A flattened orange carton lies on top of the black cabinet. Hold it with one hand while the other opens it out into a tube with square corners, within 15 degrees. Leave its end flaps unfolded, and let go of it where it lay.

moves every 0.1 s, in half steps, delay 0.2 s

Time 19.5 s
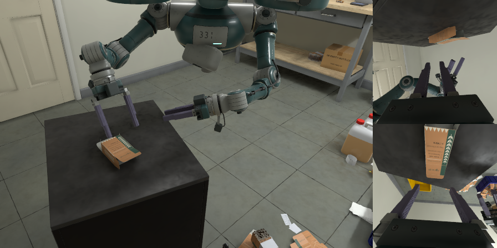C534 R457622414533587463575500566080e438590488 L485622438405530506493498400024e576605478

done
